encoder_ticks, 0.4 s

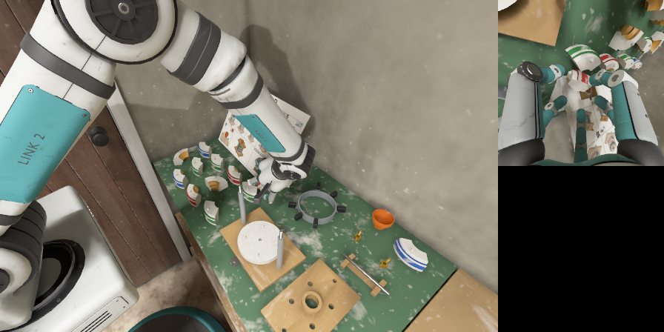R joints 16 41 106 58 47 -110, 609 2 103, 21 58 -78, 61 55 57, 68, tips 0 -53 147, 33 -11 146, 19 26 147, -24 33 147, -31 -10 146. Torso joints 733. Base. Camera 207 -376 645, 50 56 -66, 71 -70 -6
2234,2518,3251,2703,2585,797,68,0,-53,147,33,-11,146,19,26,147,-24,33,147,-31,-10,146,733,0,0,2048

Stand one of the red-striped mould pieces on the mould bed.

2230,2531,3237,2700,2586,799,68,0,-53,147,33,-11,147,19,26,147,-24,33,147,-31,-10,146,733,0,0,2048
